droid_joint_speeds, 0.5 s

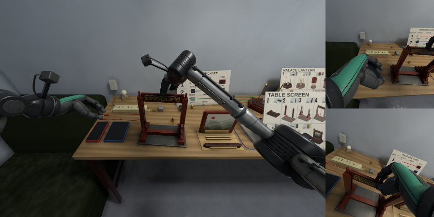R joints 72 20 -52 96 32 -87 66, 600 0 1078, 18 27 -95, 98 -14 15, 3, tips 15 38 124, 23 56 125, 6 56 124, -10 43 55, -22 42 51. L joints 16 48 9 125 62 -76 54, 490 244 1051, 16 -61 -77, -97 -25 0, 20, tips 15 -29 124, 24 -65 126, 6 -64 125, -10 -40 66, -22 -39 59. Torso joints 265. Base. Head 0 30. Camera 136 0 1334, 81 0 -59, 0 -100 0

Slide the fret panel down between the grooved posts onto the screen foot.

[-0.31, 0.09, -0.19, -0.01, -0.23, 0.34, 0.12, 1.00, 0.000, 0.000, 0.000, 0.000, 0.000, 0.000, 0.000, 0.000, 0.000, 0.000, 0.000, 0.000, 0.000, 0.000, 0.000, 0.00, 0.00, 0.00, 0.00, 0.00, 0.00, 0.00, 0.79, 0.000, 0.000, 0.000, 0.000, 0.000, 0.000, 0.000, 0.000, 0.000, 0.000, 0.000, 0.000, 0.000, 0.000, 0.000, 0.000, 0.000, 0.000, 0.000, 0.00, 0.00]
